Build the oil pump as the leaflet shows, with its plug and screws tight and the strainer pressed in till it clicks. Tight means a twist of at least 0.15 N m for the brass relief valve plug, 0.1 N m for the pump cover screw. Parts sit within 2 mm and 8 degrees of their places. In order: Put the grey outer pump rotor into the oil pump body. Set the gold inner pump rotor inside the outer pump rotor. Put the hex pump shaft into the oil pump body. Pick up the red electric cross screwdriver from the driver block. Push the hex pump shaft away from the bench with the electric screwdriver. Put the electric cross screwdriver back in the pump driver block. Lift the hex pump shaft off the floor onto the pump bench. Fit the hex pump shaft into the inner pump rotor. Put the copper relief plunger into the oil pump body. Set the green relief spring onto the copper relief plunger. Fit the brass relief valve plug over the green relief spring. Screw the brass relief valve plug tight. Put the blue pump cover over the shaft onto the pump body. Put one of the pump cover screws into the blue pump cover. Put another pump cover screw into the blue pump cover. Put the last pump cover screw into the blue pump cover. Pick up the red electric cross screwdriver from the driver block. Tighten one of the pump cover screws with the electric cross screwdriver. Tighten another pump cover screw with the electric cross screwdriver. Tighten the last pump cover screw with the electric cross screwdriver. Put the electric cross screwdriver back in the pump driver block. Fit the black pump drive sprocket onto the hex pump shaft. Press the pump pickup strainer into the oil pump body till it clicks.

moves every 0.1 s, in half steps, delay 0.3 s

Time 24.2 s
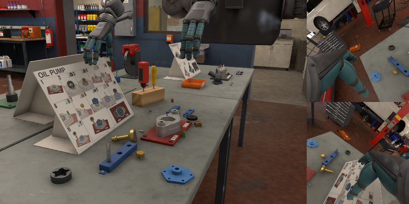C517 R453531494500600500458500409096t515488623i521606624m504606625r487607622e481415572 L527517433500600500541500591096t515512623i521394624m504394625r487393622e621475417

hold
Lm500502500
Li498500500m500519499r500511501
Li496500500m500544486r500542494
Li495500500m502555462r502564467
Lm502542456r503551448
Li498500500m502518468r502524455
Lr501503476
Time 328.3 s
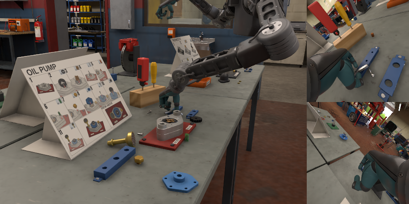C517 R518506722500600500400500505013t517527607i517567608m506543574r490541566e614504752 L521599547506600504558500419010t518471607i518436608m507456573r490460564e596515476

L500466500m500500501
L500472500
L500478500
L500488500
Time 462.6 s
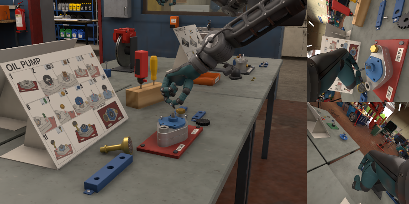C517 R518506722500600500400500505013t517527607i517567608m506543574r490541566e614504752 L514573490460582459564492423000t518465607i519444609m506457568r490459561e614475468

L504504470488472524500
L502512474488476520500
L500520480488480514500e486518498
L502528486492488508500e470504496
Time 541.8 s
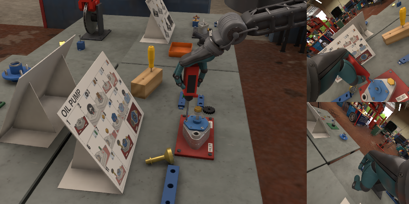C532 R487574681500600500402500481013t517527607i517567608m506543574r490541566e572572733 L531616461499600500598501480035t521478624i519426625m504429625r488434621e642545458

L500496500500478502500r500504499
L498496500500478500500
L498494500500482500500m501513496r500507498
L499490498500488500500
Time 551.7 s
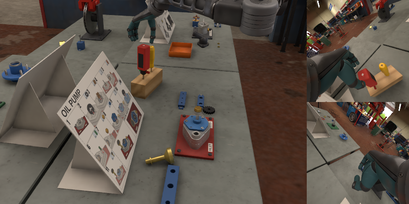C532 R486574681500600500402500481013t517527607i517567608m506543574r490541566e572572733 L492605541499600502587502451058t515490624i521416625m504417626r488416622e578562464

hold
L500496500
L502480500502502500500
L507468498501506502500e508482494
L525480482500522502500
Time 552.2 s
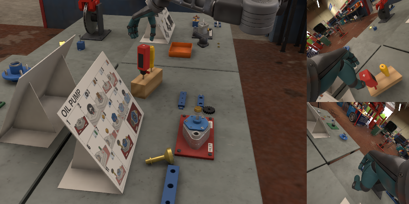C532 R486574681500600500402500481013t517527607i517567608m506543574r490541566e572572733 L492603541499600502587502451058t515490624i521416625m504417626r488416622e578561464

L546506466498542500500t500501500i500499500m500498500r500499500
L565528456499556498500
L571536454500562498500
L574542451500566498500t500501500
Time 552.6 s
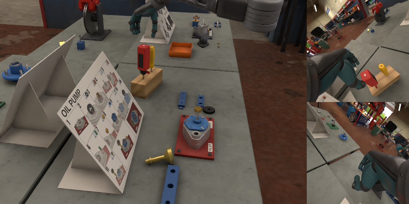C532 R486574681500600500402500481013t517527607i517567608m506543574r490541566e572572733 L495599539498600502582503442058t515490624i521416625m504417626r488416622e580559463

L574542451500566500500
L574542451498566500500
L574542451498566500500
L575542449499568498500
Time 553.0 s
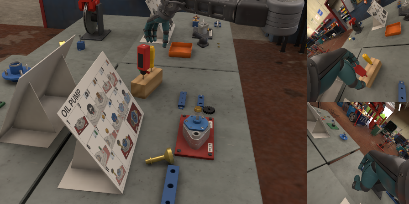C532 R487574681500600500402500481013t517527607i517567608m506543574r490541566e572572733 L509607530499600502550502413060t515491624i521416625m504415626r488415622e593560458

L577542449499568498500
L577542449499568498500
L576544451499566498500
L574544451498566500500
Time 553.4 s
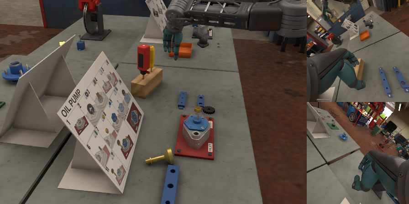C532 R487574681500600500402500481013t517527607i517567608m506543574r490541566e572572733 L522614521500600502512502401061t515491624i521416625m504415626r488415622e602560456

L574542451498568500500
L577542449498568500500
L574544451499566498500
L565550456499556498500
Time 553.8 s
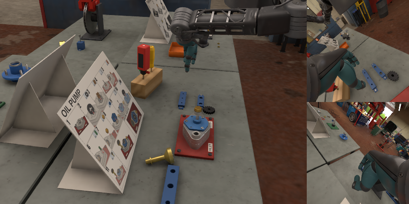C532 R486574681500600500402500481013t517527607i517567608m506543574r490541566e572572733 L539623510500600502461501408061t515491624i521416625m504415626r488415622e607560455

L550558467498544500500
L530572481498528500500e494506500
L515582491e483516504
L501580496498504500500
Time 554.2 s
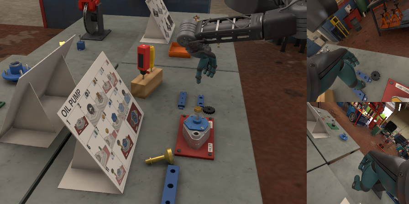C532 R487574681500600500402500481013t517527607i517567608m506543574r490541566e572572733 L552631502501600502430502429061t515491624i521416625m504415626r488415622e611560455

L502572499
L502554500
L500538500
L498520500
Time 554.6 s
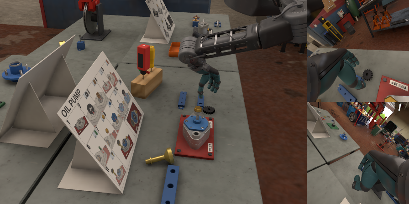C532 R486574681500600500402500481013t517527607i517567608m506543574r490541566e572572733 L556648499501600501421501439061t515491624i521416625m504415626r488415622e608563455

hold
hold
hold
L507508504500498502500
